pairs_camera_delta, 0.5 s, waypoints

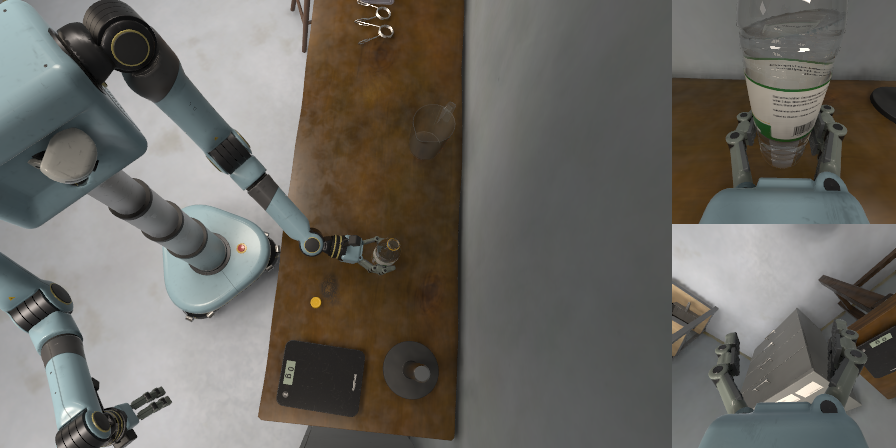R -442 435 977, 1 27 96, 77 -61 16, 104. L 156 93 1185, 97 20 15, -15 95 -27, 55. Camera 1233, -1 -27 -96

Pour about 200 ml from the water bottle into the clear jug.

R: position x=+0 y=-1 z=+0 rotation rx=-0.1 ry=+0.0 rz=+0.0 | L: position x=-1 y=-118 z=+21 rotation rx=+1.6 ry=-4.2 rz=-14.3 grip=-8
